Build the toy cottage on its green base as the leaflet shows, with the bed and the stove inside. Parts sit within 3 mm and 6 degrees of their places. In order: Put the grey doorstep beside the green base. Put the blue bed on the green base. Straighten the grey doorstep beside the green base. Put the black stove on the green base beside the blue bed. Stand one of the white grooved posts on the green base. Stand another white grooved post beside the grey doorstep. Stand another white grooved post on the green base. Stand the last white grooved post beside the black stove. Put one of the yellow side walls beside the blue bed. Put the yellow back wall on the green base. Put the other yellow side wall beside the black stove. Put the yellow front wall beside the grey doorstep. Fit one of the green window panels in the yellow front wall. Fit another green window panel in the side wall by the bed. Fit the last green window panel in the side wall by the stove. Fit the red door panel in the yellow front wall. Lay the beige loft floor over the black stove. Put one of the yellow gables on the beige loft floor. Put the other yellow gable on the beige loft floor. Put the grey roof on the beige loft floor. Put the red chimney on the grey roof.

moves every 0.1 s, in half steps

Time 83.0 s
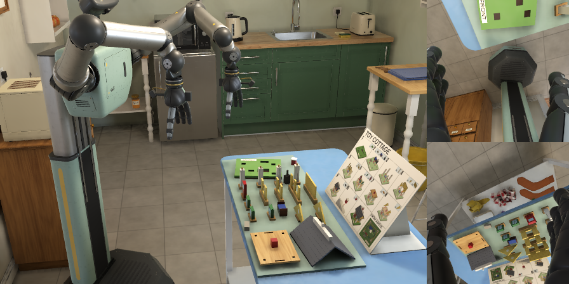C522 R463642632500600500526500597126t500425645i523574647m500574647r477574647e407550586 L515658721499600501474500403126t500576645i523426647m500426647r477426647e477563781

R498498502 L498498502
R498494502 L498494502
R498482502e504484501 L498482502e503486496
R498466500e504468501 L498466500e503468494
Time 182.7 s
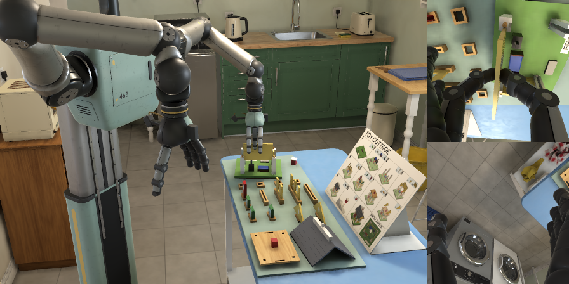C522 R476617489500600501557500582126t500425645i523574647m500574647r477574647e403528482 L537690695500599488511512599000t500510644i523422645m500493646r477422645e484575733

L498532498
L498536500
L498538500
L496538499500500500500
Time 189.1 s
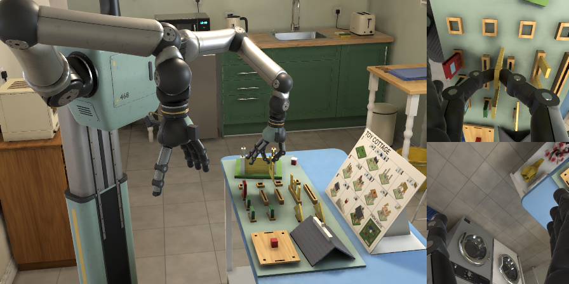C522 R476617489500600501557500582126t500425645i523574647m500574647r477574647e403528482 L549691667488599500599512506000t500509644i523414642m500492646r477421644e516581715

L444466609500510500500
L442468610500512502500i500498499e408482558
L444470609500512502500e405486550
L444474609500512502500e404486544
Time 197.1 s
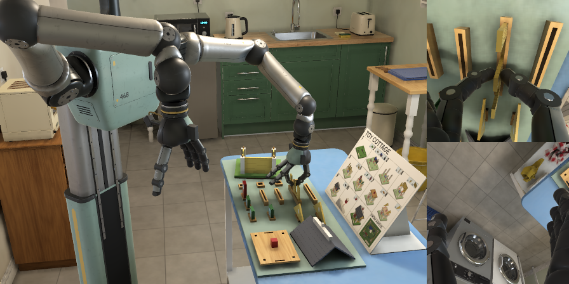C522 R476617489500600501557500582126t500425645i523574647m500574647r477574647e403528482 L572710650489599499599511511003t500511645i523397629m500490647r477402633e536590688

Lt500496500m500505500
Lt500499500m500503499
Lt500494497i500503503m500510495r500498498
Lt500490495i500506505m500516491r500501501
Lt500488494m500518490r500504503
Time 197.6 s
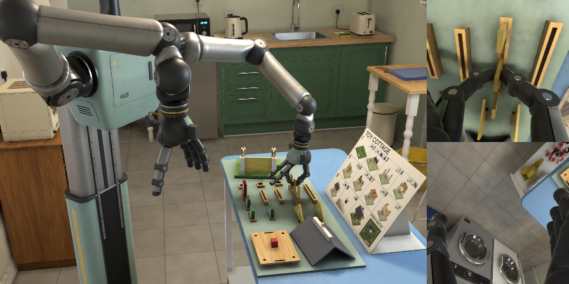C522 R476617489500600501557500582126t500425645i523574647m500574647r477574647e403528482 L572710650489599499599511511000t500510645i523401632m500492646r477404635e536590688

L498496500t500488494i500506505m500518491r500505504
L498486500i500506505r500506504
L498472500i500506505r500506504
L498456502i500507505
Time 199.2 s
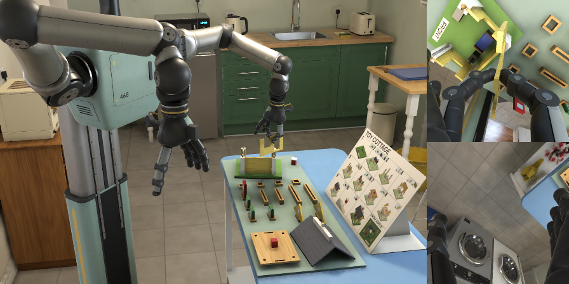C522 R476617489500600501557500582126t500425645i523574647m500574647r477574647e403528482 L554680694493599511548513413000t500510644i523416642m500493646r477419643e506580723

L459484591500570502500i500504502r500505502
Re502500500 L460492585502566502500e438472531
L464498577502560500500i500504502e450456520
L470506564502550500500e459466516
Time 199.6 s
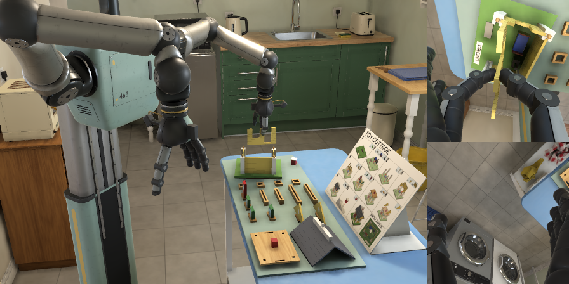C522 R476617489500600501557500582126t500425645i523574647m500574647r477574647e403528482 L546679712497599513504513401000t500510644i523420644m500493646r477423645e491575730

L478514547500538498500e470480509
L485520528500522500500e487492504
L492516511500508500500e500502500
L498510502
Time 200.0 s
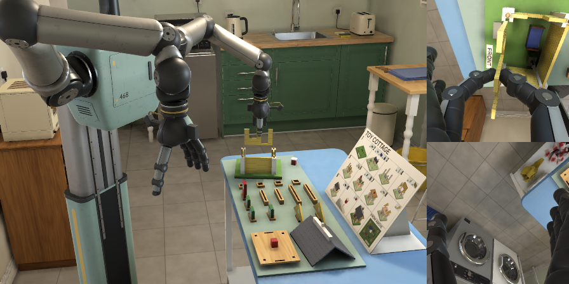C522 R476617489500600501557500582126t500425645i523574647m500574647r477574647e403528482 L544683717499599513489513401000t500510644i523421645m500493646r477423645e487572732

hold
hold
hold
hold
hold
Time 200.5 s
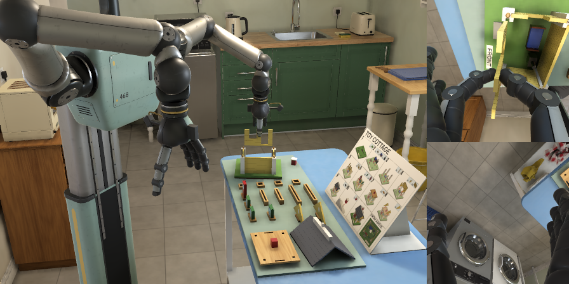C522 R476617489500600501557500582126t500425645i523574647m500574647r477574647e403528482 L544684718499599513490513401000t500510644i523421645m500493646r477423645e487572732

L498502498
L498506498
L498508498
L498508500
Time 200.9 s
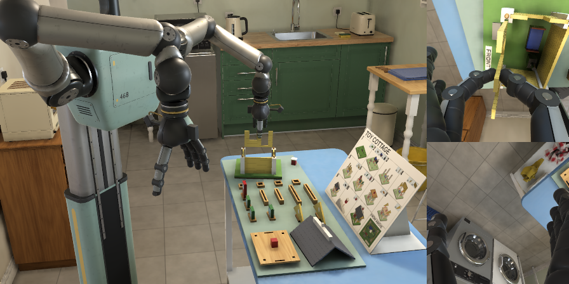C522 R476617489500600501557500582126t500425645i523574647m500574647r477574647e403528482 L544685717499599513490513401000t500510644i523422645m500493646r477423645e488573731

L498508500
L496508499
L496508499
L498508500
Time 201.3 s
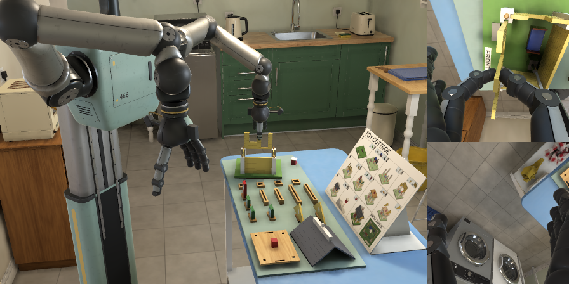C522 R476617489500600501557500582126t500425645i523574647m500574647r477574647e403528482 L544688717499599513490513401000t500510644i523422645m500493646r477423645e489573731

L498508500
L498506500
L498504500
L496500499
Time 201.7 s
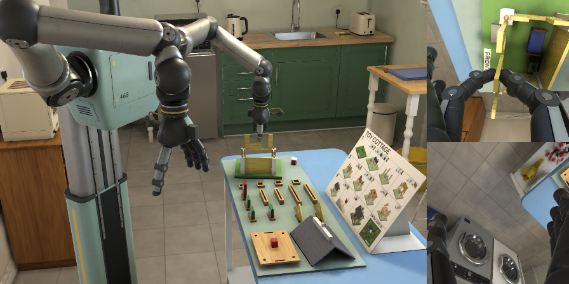C522 R476617489500600501557500582126t500425645i523574647m500574647r477574647e403528482 L544689717499599513490513401000t500510644i523422645m500493646r477423645e490573731

hold
hold
L498508500
L498522500
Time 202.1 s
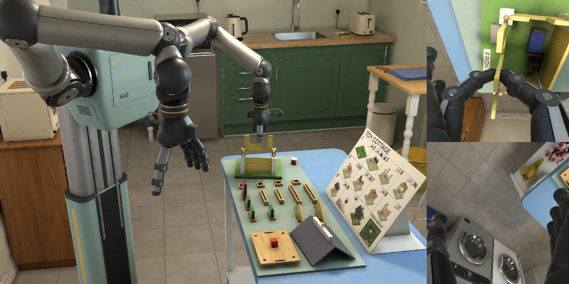C522 R476617489500600501557500582126t500425645i523574647m500574647r477574647e403528482 L544691717499599513490513401000t500510644i523422645m500493646r477423645e491573731

L498532500
L498536500
L498538500
L498538498
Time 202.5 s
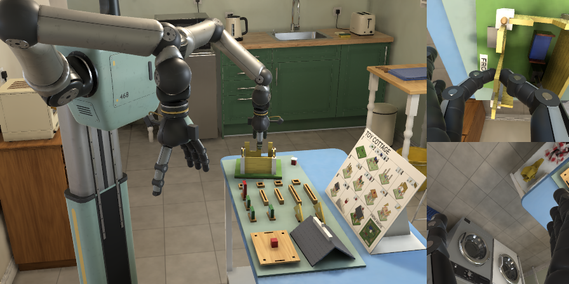C522 R476617489500600501557500582126t500425645i523574647m500574647r477574647e403528482 L544698717499599513490513401000t500510644i523422645m500493646r477423645e495575729

L496534499500500500500
L496528499
L498520500
L498512498
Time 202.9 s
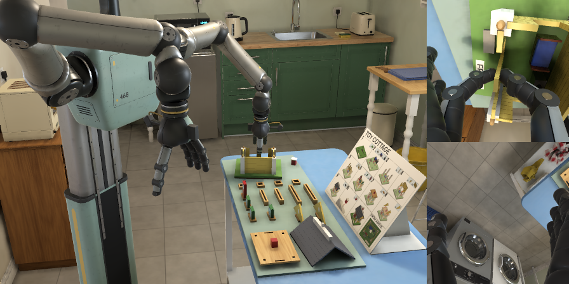C522 R476617489500600501557500582126t500425645i523574647m500574647r477574647e403528482 L544705717499599513489513401000t500510644i523422645m500493646r477423645e500577726

L496504499
hold
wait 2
L498500500t500491496m500513494
Lt500497499m500505498
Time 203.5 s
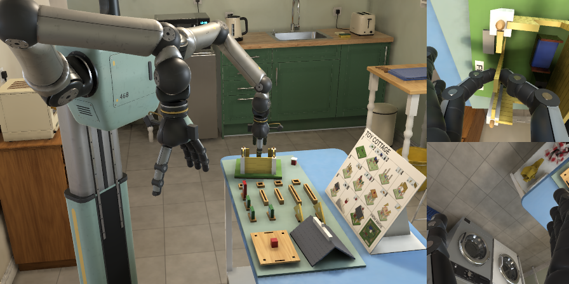C522 R476617489500600501557500582126t500425645i523574647m500574647r477574647e403528482 L544706717499599513490513401000t500510644i523422645m500492646r477423645e500577726

Lt500501500m500499500
L498498500
L498496500t500501500
L498494500t500501500m500500499
L498484500t500503500m500498500e491500507
L496472497t500508500i500492496m500493500r500492496e482496509
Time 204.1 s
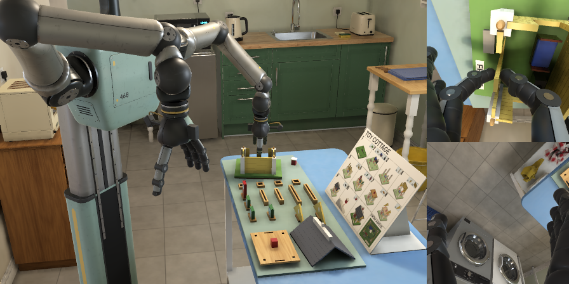C522 R476617489500600501557500582126t500425645i523574647m500574647r477574647e403528482 L544705717499599513489513401004t500512645i523422645m500490646r477423645e499577727

L495462491500496500500t500512500i500486492m500489500r500483491e480496511
L493456479500490500500i500485491m500490500r500485492
L492460450500476500500i500487491r500487491
L486468419498460500500i500488491r500489492
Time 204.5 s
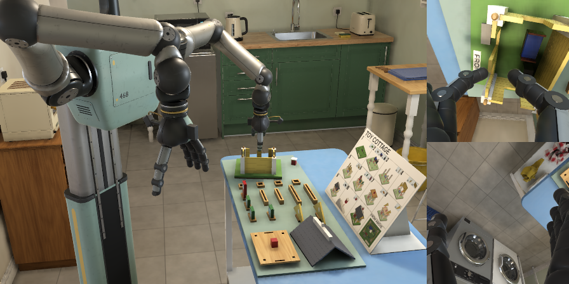C522 R476617489500600500557500582126t500425645i523574647m500574647r477574647e403528482 L543696712498599513499513401025t500522645i523407637m500480646r477407637e496576729

L484476398498450500500i500491493r500491493
L483482388500446500500
L480490383500444500500r500498498
L480494385498444500500r500498498
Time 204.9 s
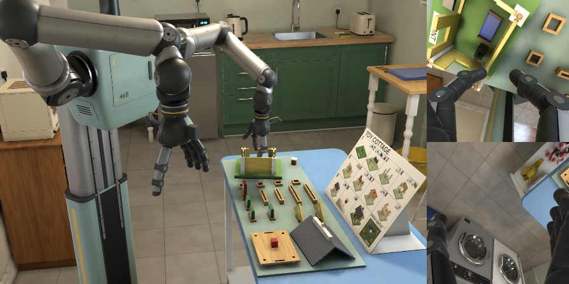C522 R476617489500600501557500582126t500425645i523574647m500574647r477574647e403528482 L540693688494599511537513408027t500524645i523398630m500478646r477400632e504578724

L479498387498444500500i500499499r500496497
L480500385498442498500
L480504385500442498500r500498498
L480506385500442500500
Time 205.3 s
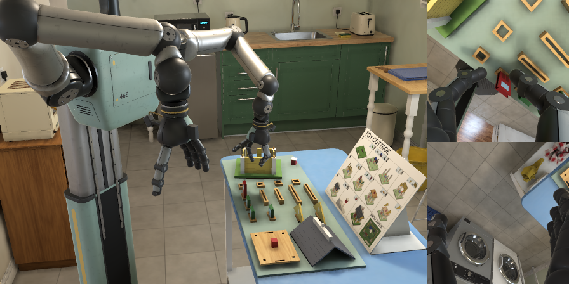C522 R476617489500600500557500582126t500425645i523574647m500574647r477574647e403528482 L536693664491599508572511431027t500524645i523398629m500478646r477397629e517582714

L478510383498442500500e565522431
L480514383498444498500e565520421
L481516388500444498500
L479518389500444498500
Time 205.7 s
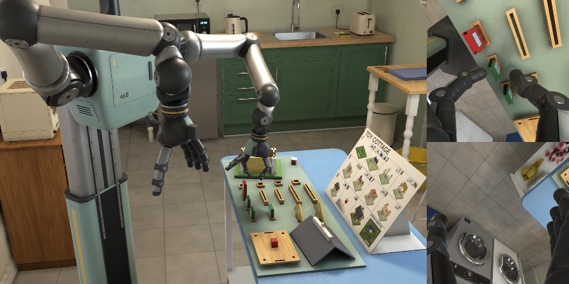C522 R476617489500600500557500582126t500425645i523574647m500574647r477574647e403528482 L532696638490599504594510467027t500524645i523398629m500478646r477398629e531587698

L479524391498446498500
L480530398498450498500
L484534419500458498500
L487534441500470500500
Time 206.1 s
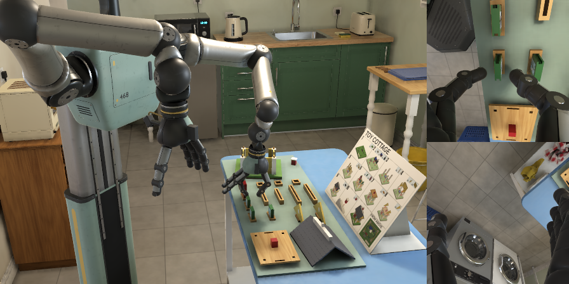C522 R476617489500600501557500582126t500425645i523574647m500574647r477574647e403528482 L528703617491600501600509503027t500524645i523398629m500478646r477398629e539595680

L493530468498484500500e508520463
L496522489498492500500e505506481
L498512500e501504492
hold
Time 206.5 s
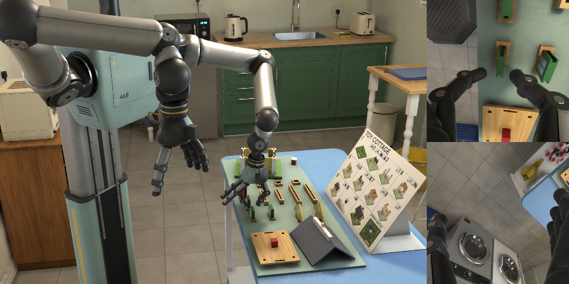C522 R476617489500600501557500582126t500425645i523574647m500574647r477574647e403528482 L528708612491600500599509512027t500524645i523398629m500478646r477398629e540597675

hold
hold
L498514502t500499500m500501500
L497530504t500496500m500504500
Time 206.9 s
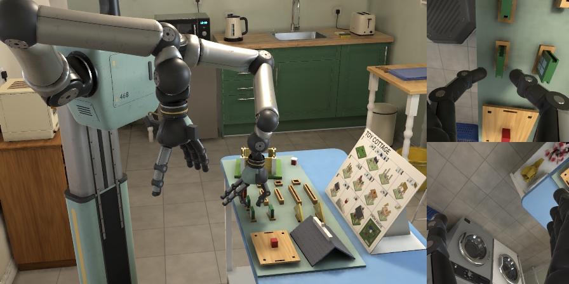C522 R476617489500600501557500582126t500425645i523574647m500574647r477574647e403528482 L528710612491600499599509512027t500524645i523398629m500478646r477398629e540598675

L497538504
L500534502t500496500m500504500
L500524500t500496500m500504500
L498512500t500496500m500504500
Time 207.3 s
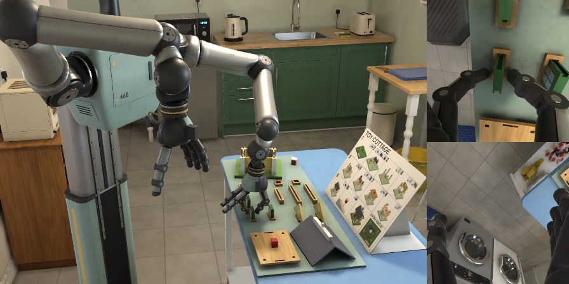C522 R476617489500600501557500582126t500425645i523574647m500574647r477574647e403528482 L528717613491600500599509512019t500520645i523398629m500483646r477398629e539602673

Lt500496500m500504500
Lt500496500m500504500
Lt500496500m500504500
Lt500496500m500504500
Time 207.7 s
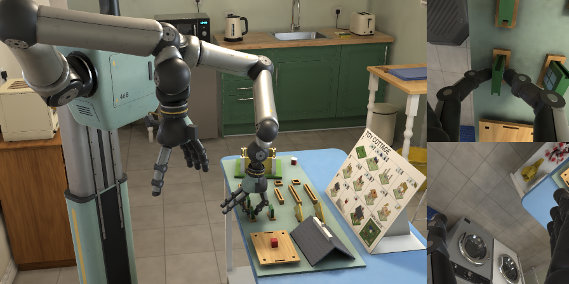C522 R476617489500600501557500582126t500425645i523574647m500574647r477574647e403528482 L528718613491600499599509512010t500515645i523398629m500487646r477398629e539602673

Lt500496500m500504500
Lt500498499m500504498
Lt500494497i500504503m500511495r500504503
Lt500490495i500506505m500517491r500506505
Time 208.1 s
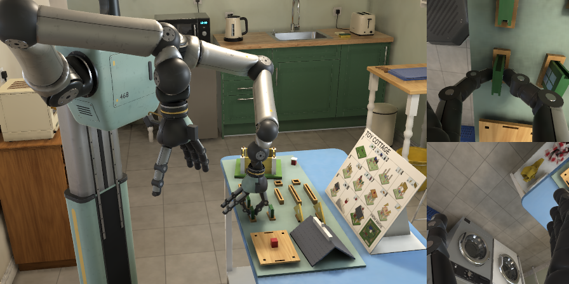C522 R476617489500600501557500582126t500425645i523574647m500574647r477574647e403528482 L528718613491600499599509512006t500514644i523399631m500489646r477400631e539602673

Lt500488495i500506505m500518492r500506505
Li500506505r500506505
Li500506505r500506505
L500500502i500507505r500507505
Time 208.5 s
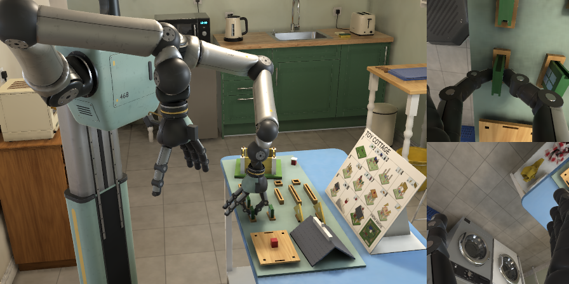C522 R476617489500600501557500582126t500425645i523574647m500574647r477574647e403528482 L528718613491600499599509512005t500513644i523406636m500490646r477406636e539602673

Li500507504r500507504
Li500507504r500507504
L498498502i500507504r500507504
Li500507504r500507504
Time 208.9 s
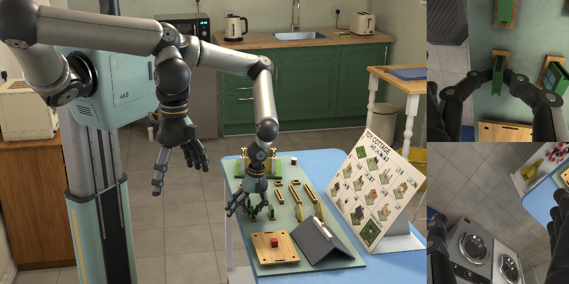C522 R476617489500600501557500582126t500425645i523574647m500574647r477574647e403528482 L528718613491600499599509512005t500513644i523415641m500490646r477415642e539602673

L498490502i500507504r500507504
L498478502
L498466510500506500500
L500454524500514500500
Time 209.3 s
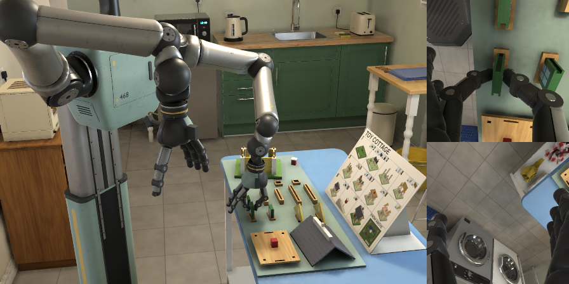C522 R476617489500600501557500582126t500425645i523574647m500574647r477574647e403528482 L528713614491600500599509508005t500513644i523420645m500490646r477420645e539600675

L504446549500524500500
L506444578500536500500
L507448596500546500500
L508452606500552500500
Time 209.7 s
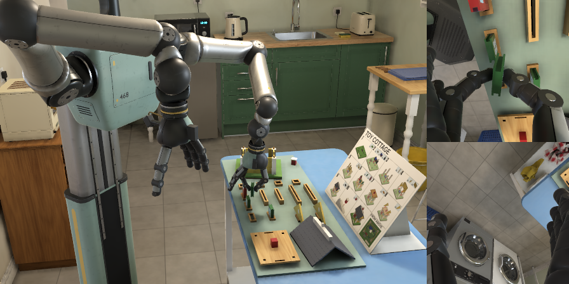C522 R476617489500600501557500582126t500425645i523574647m500574647r477574647e403528482 L529701631491600502597509479005t500513644i523420645m500490646r477421645e535592690

L507458608502552500500
L507462608502552500500
L507466608502554500500
L507470608500554500500
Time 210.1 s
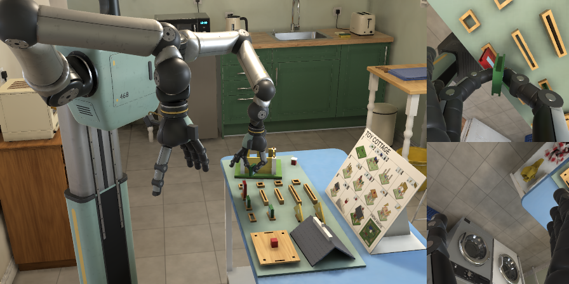C522 R476617489500600501557500582126t500425645i523574647m500574647r477574647e403528482 L532693655492600505582509443005t500513644i523420645m500490646r477421645e522584709

L507474610500554502500
L509474613502556500500
L509478613502556500500e421482554
L507482610502554500500e421486550
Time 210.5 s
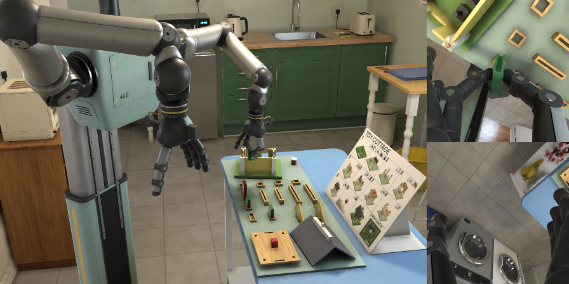C522 R476617489500600501557500582126t500425645i523574647m500574647r477574647e403528482 L534689680494599508552510415005t500513644i523420645m500490646r477421645e505579724

L507484612500556500500e424486543
L507488610500556500500e432484532
L507494610502554500500e439484525
L508500606502552498500
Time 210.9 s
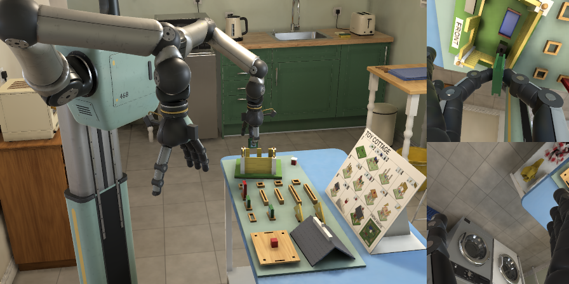C522 R476617489500600501557500582126t500425645i523574647m500574647r477574647e403528482 L535687701497599510519510402005t500513644i523420645m500490646r477421645e489575731

L505508594500546498500
L503518573500538500500
L503524547502524498500
L501522520502512498500
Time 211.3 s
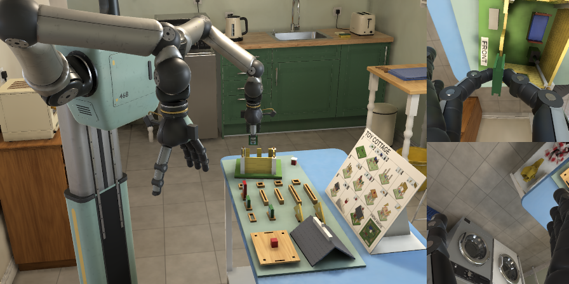C522 R476617489500600501557500582126t500425645i523574647m500574647r477574647e403528482 L537691718500599510491510401005t500513644i523420645m500490646r477421645e484573733

L497516506
hold
hold
hold
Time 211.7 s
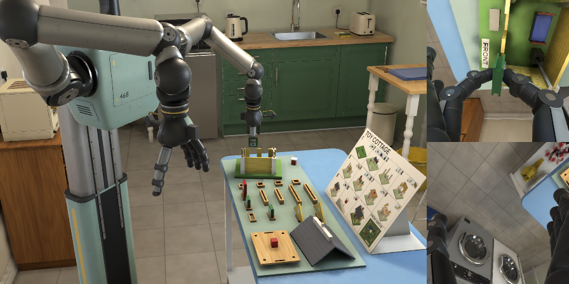C522 R476617489500600501557500582126t500425645i523574647m500574647r477574647e403528482 L537693718500599511490511401005t500513644i523420645m500490646r477421645e485573733

hold
hold
L498498498
hold
hold
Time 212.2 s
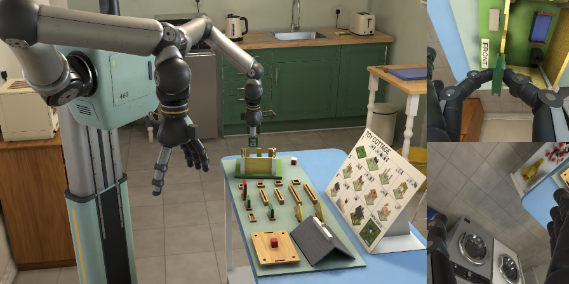C522 R476617489500600501557500582126t500425645i523574647m500574647r477574647e403528482 L537693718500599511490511401005t500513644i523420645m500490646r477421645e485573733

hold
L496500499
L498504500
L498508500
L498508500e506512499
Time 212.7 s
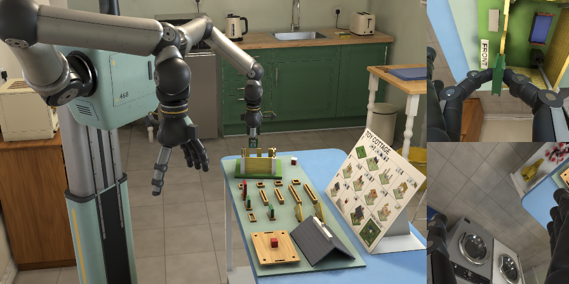C522 R476617489500600501557500582126t500425645i523574647m500574647r477574647e403528482 L537694718500599511490511401005t500513644i523420645m500490646r477421645e485573732

L498508500
L498508500
L496508499
L496506497
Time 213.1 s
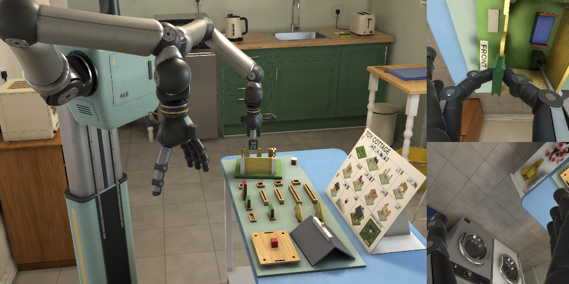C522 R476617489500600501557500582126t500425645i523574647m500574647r477574647e403528482 L537696718500599511490511401005t500513644i523420645m500490646r477421645e486574732

L498506498
L498508500
L498508502
L496508499
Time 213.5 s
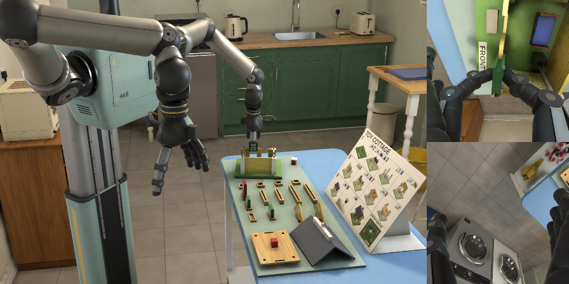C522 R476617489500600501557500582126t500425645i523574647m500574647r477574647e403528482 L537698718500599511490511401005t500513644i523420645m500490646r477421645e488575732

L496508499
L498508500
L498508500
L496508497
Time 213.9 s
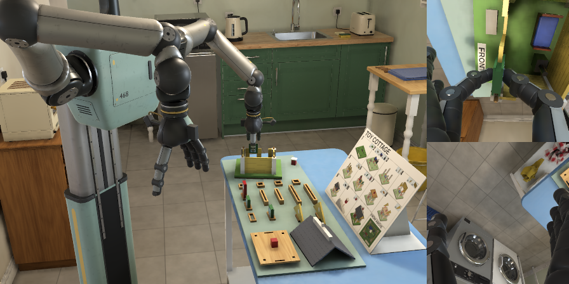C522 R476617489500600501557500582126t500425645i523574647m500574647r477574647e403528482 L537701718500599511490511401005t500513644i523420645m500490646r477421645e489575731

L496508499
L498508500
L498508500
L498508500
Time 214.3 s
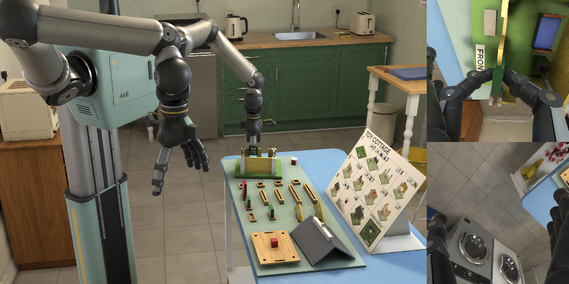C522 R476617489500600501557500582126t500425645i523574647m500574647r477574647e403528482 L537703718500599511490511401005t500513644i523420645m500490646r477421645e491576731

L496508499
L496506499
L498506500
L498508500
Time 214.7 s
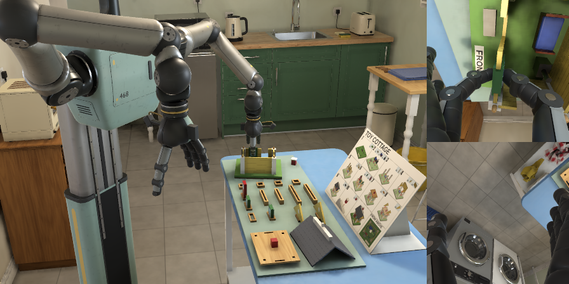C522 R476617489500600501557500582126t500425645i523574647m500574647r477574647e403528482 L537705718500599511490511401005t500513644i523420645m500490646r477421645e492576730

L498506500
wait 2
L498500500t500494498m500509497
L498502500t500499500m500501500
Lt500501500m500499500
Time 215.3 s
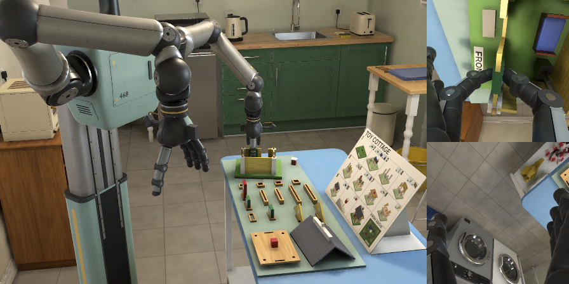C522 R476617489500600501557500582126t500425645i523574647m500574647r477574647e403528482 L537706718500599511490511401006t500513644i523420645m500489646r477421645e493576730

L498500500t500501500
L498496500t500502500m500500499
L498492500m500500499
L496484499t500505500i500499499m500495500r500498499
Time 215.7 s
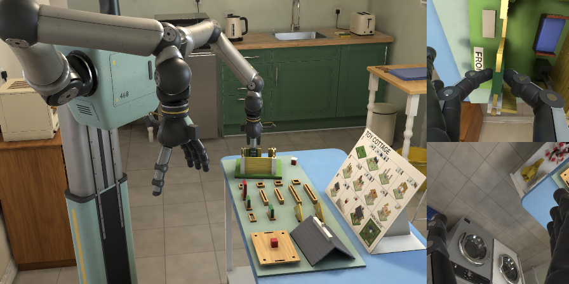C522 R476617489500600501557500582126t500425645i523574647m500574647r477574647e403528482 L537706718500599511490511401010t500515645i523420645m500488646r477421645e493576730

L496472499t500510500i500488493m500490500r500488493
L496456497t500508500i500484490r500483490
L497450491500496500500t500505500i500484490r500483489
L501462468500484500500i500488491r500489492
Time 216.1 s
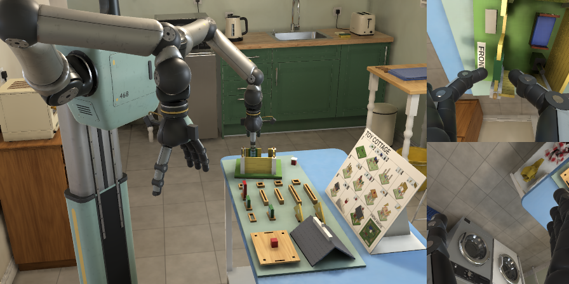C522 R476617489500600501557500582126t500425645i523574647m500574647r477574647e403528482 L537698717501599510491510401026t500523645i523407637m500479646r477406636e488574732

L503482442500470500500i500491493r500493494
L506492412500458500500r500496496
L507498392500448502500r500496496
L508502386500444502500
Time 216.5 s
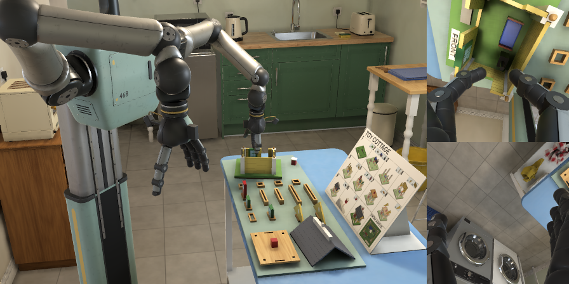C522 R476617489500600501557500582126t500425645i523574647m500574647r477574647e403528482 L538695700497599510521511403028t500523645i523398630m500478646r477402633e496576728

L506502384498442500500i500499499r500496496
L506504386498442498500
L506506386500442500500
L504508383500442500500
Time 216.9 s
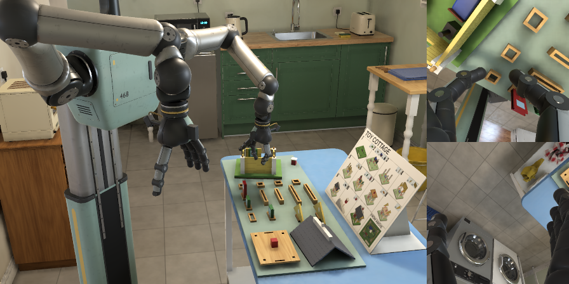C522 R476617489500600500557500582126t500425645i523574647m500574647r477574647e403528482 L540697675494599508560510420028t500523645i523398629m500478646r477402633e513581718

L507510382498442500500r500493494
L506510384498442500500
L506512386500442500500r500496496e567520420
L506512386500442500500e565518411
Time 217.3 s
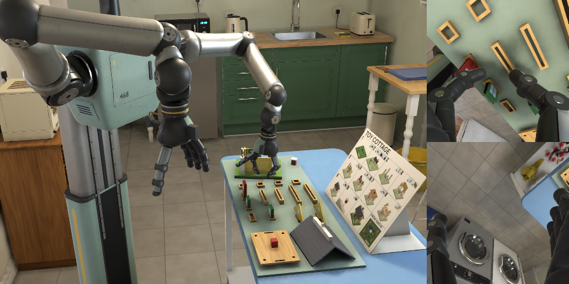C522 R476617489500600500557500582126t500425645i523574647m500574647r477574647e403528482 L542700649491600505588510453028t500523645i523397629m500478646r477397629e528586702

L508512386500444498500
L505516389500446498500r500497497
L504520395498448500500r500496496
L504520412498454500500r500496496
